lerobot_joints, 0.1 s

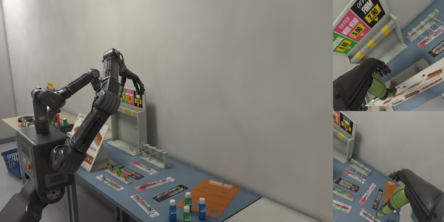R joints 150 24 -99 70 110 -98 46, 440 -118 529, 0 0 -100, 100 0 0, 96, tips 15 -12 123, 21 106 124, 4 106 125, -13 107 122, -28 104 102. L joints 122 44 -95 48 95 -106 5, 521 405 346, -42 0 -91, -91 0 42, 47, tips 15 -15 124, 21 -76 125, 4 -78 125, -12 -78 122, -27 -80 109. Torso joints 325. Base. Camera -428 -1489 863, 61 75 -26, 78 -63 -1
{"right_j1.pos": 150.1, "right_j2.pos": 23.9, "right_j3.pos": -98.8, "right_j4.pos": 70.5, "right_j5.pos": 109.7, "right_j6.pos": -97.9, "right_j7.pos": 46.4, "right_grip.pos": 100, "right_thumb_x.pos": 14.9, "right_thumb_y.pos": -12.0, "right_thumb_z.pos": 123.1, "right_index_x.pos": 21.1, "right_index_y.pos": 105.6, "right_index_z.pos": 124.2, "right_middle_x.pos": 3.9, "right_middle_y.pos": 106.3, "right_middle_z.pos": 125.3, "right_ring_x.pos": -12.6, "right_ring_y.pos": 106.7, "right_ring_z.pos": 121.6, "right_little_x.pos": -28.2, "right_little_y.pos": 104.3, "right_little_z.pos": 102.2, "left_j1.pos": 121.7, "left_j2.pos": 43.6, "left_j3.pos": -94.8, "left_j4.pos": 48.4, "left_j5.pos": 95.0, "left_j6.pos": -106.0, "left_j7.pos": 5.0, "left_grip.pos": 49, "left_thumb_x.pos": 15.3, "left_thumb_y.pos": -15.0, "left_thumb_z.pos": 124.4, "left_index_x.pos": 20.9, "left_index_y.pos": -76.1, "left_index_z.pos": 125.1, "left_middle_x.pos": 4.1, "left_middle_y.pos": -78.2, "left_middle_z.pos": 125.2, "left_ring_x.pos": -12.4, "left_ring_y.pos": -77.8, "left_ring_z.pos": 121.7, "left_little_x.pos": -27.2, "left_little_y.pos": -79.7, "left_little_z.pos": 109.1, "t1.pos": 324.9, "forward.pos": 0.0, "left.pos": 0.0, "turn_left.pos": 0.0}

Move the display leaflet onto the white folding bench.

{"right_j1.pos": 150.3, "right_j2.pos": 23.9, "right_j3.pos": -98.8, "right_j4.pos": 70.3, "right_j5.pos": 109.8, "right_j6.pos": -98.0, "right_j7.pos": 46.3, "right_grip.pos": 100, "right_thumb_x.pos": 14.9, "right_thumb_y.pos": -12.0, "right_thumb_z.pos": 123.1, "right_index_x.pos": 21.1, "right_index_y.pos": 105.6, "right_index_z.pos": 124.3, "right_middle_x.pos": 3.9, "right_middle_y.pos": 106.3, "right_middle_z.pos": 125.3, "right_ring_x.pos": -12.6, "right_ring_y.pos": 106.7, "right_ring_z.pos": 121.6, "right_little_x.pos": -28.2, "right_little_y.pos": 104.3, "right_little_z.pos": 102.2, "left_j1.pos": 119.6, "left_j2.pos": 46.6, "left_j3.pos": -96.9, "left_j4.pos": 51.6, "left_j5.pos": 96.2, "left_j6.pos": -105.5, "left_j7.pos": 5.1, "left_grip.pos": 38, "left_thumb_x.pos": 15.3, "left_thumb_y.pos": -26.0, "left_thumb_z.pos": 123.4, "left_index_x.pos": 20.9, "left_index_y.pos": -71.1, "left_index_z.pos": 125.1, "left_middle_x.pos": 4.1, "left_middle_y.pos": -74.2, "left_middle_z.pos": 125.2, "left_ring_x.pos": -12.4, "left_ring_y.pos": -77.5, "left_ring_z.pos": 121.7, "left_little_x.pos": -27.2, "left_little_y.pos": -79.0, "left_little_z.pos": 109.5, "t1.pos": 324.1, "forward.pos": 0.0, "left.pos": 0.0, "turn_left.pos": 0.0}
